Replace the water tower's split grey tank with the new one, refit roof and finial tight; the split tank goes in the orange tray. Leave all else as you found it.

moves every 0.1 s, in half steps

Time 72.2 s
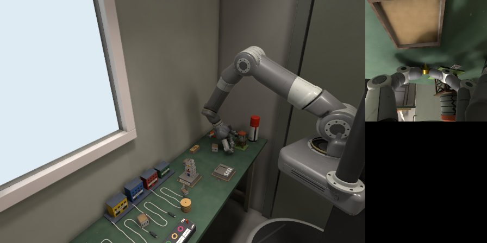C526 R570674507549587489529495595013t500480658i530625657m500516661r470621661e571539461

Rt500501499i500498502m500497498r500503497
R500502500t500503497i500495505m500494496r500499500
Rt500504497i500493506m500493496r500495504
R498498499500498503500i500492507r500494505
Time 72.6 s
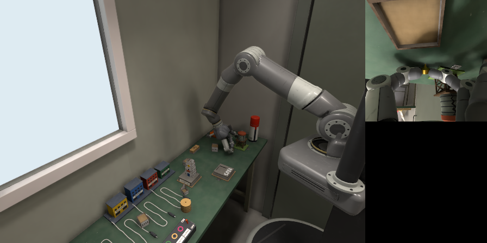C526 R570674507549587489529495595013t500479658i530621660m500515660r470616665e571539461

R495492493502496507500t500505497i500492506m500492496r500495504
R490490487504496514500i500492506r500496503
R487494481505492522500i500492506
R486496480505490528500i500492505r500497502
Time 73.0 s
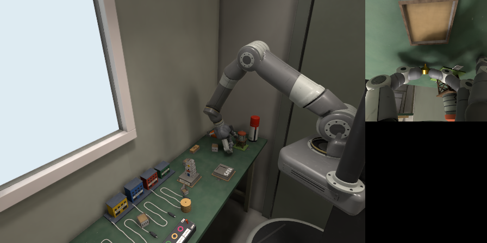C526 R568673505540592494526496597013t500479658i530612667m500515660r470610669e574532459

R484496479508490531500i500492505
R483498477507490532500
R483498477504488532500i500494503
R484498479504488532500
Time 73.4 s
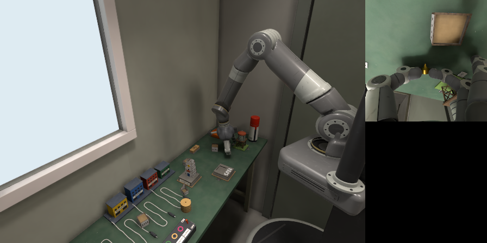C526 R564673500518598501518496598013t500479658i530604672m500515660r470608670e583522457

R483498477504490532500i500495503r500499501
R483498477504490532500i500495502
R486498480503490531500
R487500484501492524500
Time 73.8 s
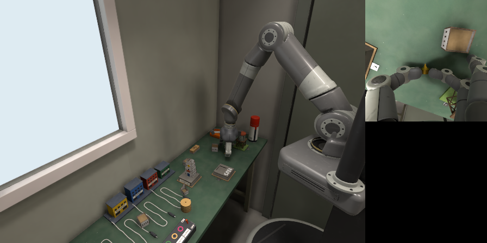C526 R559673495494600505511496599013t500479658i530597675m500515660r470606671e595515460

R491502489500494518500i500497501r500502499
R494504492501496511500
hold
R500500500499500502500
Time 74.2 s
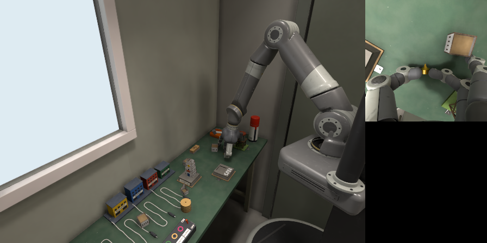C526 R557673494485599506508496600013t500479658i530595676m500515660r470608671e600515464

R500500500
hold
R505500504500500503500
R511500517500500506500
